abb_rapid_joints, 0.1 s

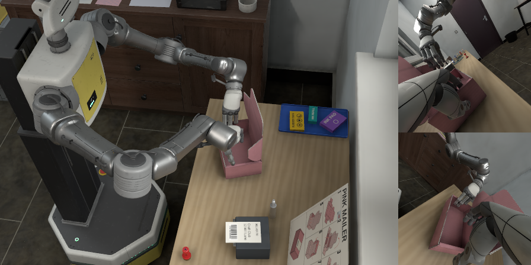R joints 85 54 -91 107 102 -34 -32, 629 -69 882, 16 1 -99, -3 100 0, 80, tips 11 3 134, 24 99 135, 7 99 135, -11 99 132. L joints 27 35 -23 104 84 -74 -48, 582 129 780, 3 -28 -96, -6 96 -28, 4, tips 18 -47 131, 24 -73 134, 6 -62 138, -11 -47 60. Torso joints 665. Base. Camera 806 -1146 2259, -17 63 -76, 98 19 -6
T_ROB_R: MoveAbsJ [85.2,53.8,-91.0,107.3,102.0,-34.1,-32.1], vmax, fine, tool0;
T_ROB_R: g_MoveTo 80.2;
T_ROB_R: Set_thumb [10.7,2.6,134.0];
T_ROB_R: Set_index [24.5,99.1,135.4];
T_ROB_R: Set_middle [6.5,99.0,135.1];
T_ROB_R: Set_ring [-11.2,99.2,131.6];
T_ROB_L: MoveAbsJ [27.2,34.8,-22.5,103.9,84.4,-73.9,-48.0], vmax, fine, tool0;
T_ROB_L: g_MoveTo 4.4;
T_ROB_L: Set_thumb [18.2,-46.8,131.5];
T_ROB_L: Set_index [24.2,-72.8,134.0];
T_ROB_L: Set_middle [5.9,-62.1,138.3];
T_ROB_L: Set_ring [-10.8,-47.0,59.9];
Set_torso [665.1];
Set_base [0.0,0.0,0.0];

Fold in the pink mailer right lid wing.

T_ROB_R: MoveAbsJ [81.8,51.3,-88.2,100.5,112.4,-40.6,-40.2], vmax, fine, tool0;
T_ROB_R: g_MoveTo 80.4;
T_ROB_R: Set_thumb [10.7,3.3,133.9];
T_ROB_R: Set_index [24.4,99.3,135.4];
T_ROB_R: Set_middle [6.5,99.1,135.1];
T_ROB_R: Set_ring [-11.1,99.3,131.6];
T_ROB_L: MoveAbsJ [27.1,34.4,-22.9,102.5,84.5,-73.8,-48.4], vmax, fine, tool0;
T_ROB_L: g_MoveTo 0.0;
T_ROB_L: Set_thumb [21.2,-70.8,119.5];
T_ROB_L: Set_index [24.1,-72.2,133.6];
T_ROB_L: Set_middle [4.7,-36.8,123.6];
T_ROB_L: Set_ring [-10.7,-46.6,59.9];
Set_torso [670.1];
